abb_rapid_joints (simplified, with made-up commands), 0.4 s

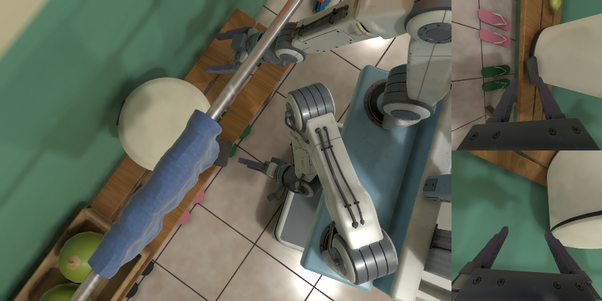R joints -3 14 137 1 -16 -1, 739 -165 814, 71 3 -71, -4 100 0, 80. L joints -52 83 138 35 -80 -60, 563 46 516, 74 -4 -67, 67 -4 75, 42. Torso joints 514. Camera 596 169 1683, 4 -12 -99, -94 -33 0
T_ROB_R: MoveAbsJ [-2.7,14.3,136.9,0.8,-16.2,-0.6], v10, fine, tool0;
T_ROB_R: g_MoveTo 80.0;
T_ROB_L: MoveAbsJ [-51.9,82.6,138.5,34.9,-79.5,-59.9], v10, fine, tool0;
T_ROB_L: g_MoveTo 41.6;
Set_torso [514.1];

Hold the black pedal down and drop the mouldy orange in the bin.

Stop;
